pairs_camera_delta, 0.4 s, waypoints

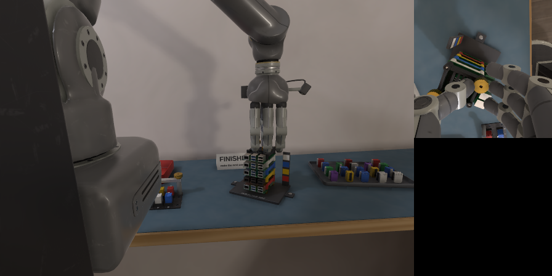R 158 14 607, 5 97 23, -19 23 -95, 21, tips 0 -25 176, 30 13 176, 0 19 179, -30 13 176. Base. Camera 310, -4 -97 -23

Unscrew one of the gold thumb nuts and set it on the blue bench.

position x=-25 y=+10 z=-36 rotation rx=-0.5 ry=+0.0 rz=+0.2 grip=+11 thumb thumb_x=+0 thumb_y=-5 thumb_z=+0 index index_x=+0 index_y=+10 index_z=+1 middle middle_x=+0 middle_y=+9 middle_z=+0 ring ring_x=+0 ring_y=+10 ring_z=+1 | base forward=+0 left=+0 turn_left=+0.0
